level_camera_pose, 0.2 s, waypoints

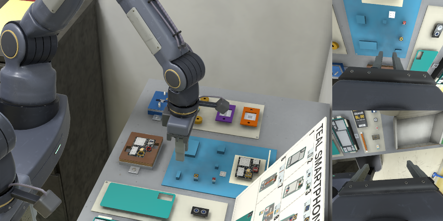R -233 649 500, 0 100 0, -28 0 -96, 110. L 35 829 935, -1 100 0, -26 0 -97, 27. Base. Camera 879, 0 60 80, 100 0 0
R442662375500600500472500404110 L509707484499600500474500403027 B500500500

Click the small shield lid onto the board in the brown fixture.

L520708480500600500474500403027
